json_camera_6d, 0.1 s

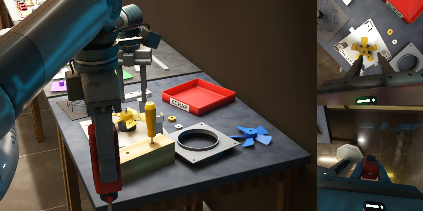R -83 94 799, 4 91 42, 23 40 -89, 42. L -80 -24 1611, 4 90 42, 100 0 -9, 56. Base. Camera 777, -3 -91 -42
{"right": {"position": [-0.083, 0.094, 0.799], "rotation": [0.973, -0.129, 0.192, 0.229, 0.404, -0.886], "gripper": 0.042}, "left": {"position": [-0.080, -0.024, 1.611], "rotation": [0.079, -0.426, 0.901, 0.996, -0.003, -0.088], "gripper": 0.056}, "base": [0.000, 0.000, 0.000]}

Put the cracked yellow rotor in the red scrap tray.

{"right": {"position": [-0.083, 0.092, 0.799], "rotation": [0.973, -0.130, 0.192, 0.229, 0.404, -0.886], "gripper": 0.031}, "left": {"position": [-0.106, -0.004, 1.634], "rotation": [0.086, -0.425, 0.901, 0.996, 0.010, -0.090], "gripper": 0.056}, "base": [0.000, 0.000, 0.000]}
